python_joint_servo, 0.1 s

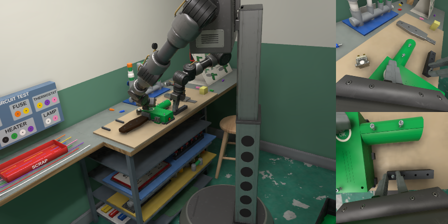R joints -5 28 -41 105 -17 -74 78, 324 -215 51, 25 -6 -97, -24 -97 -1, 22. L joints 43 -10 -88 32 -26 16 28, 468 -184 79, 2 -80 -60, -100 -2 0, 0. Torso joints 945. Base. Camera -134 1411 797, 27 -87 -41, -96 -26 -8
right.servo_j([-0.081, 0.490, -0.721, 1.840, -0.303, -1.296, 1.364])
right.gripper.move(0.022)
left.servo_j([0.748, -0.178, -1.538, 0.557, -0.449, 0.286, 0.486])
left.gripper.move(0.000)
torso.move(0.945)
base.move(0.000, 0.000, 0.000)

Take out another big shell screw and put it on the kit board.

right.servo_j([-0.118, 0.454, -0.625, 1.893, -0.376, -1.349, 1.346])
left.servo_j([0.748, -0.198, -1.553, 0.510, -0.454, 0.296, 0.487])
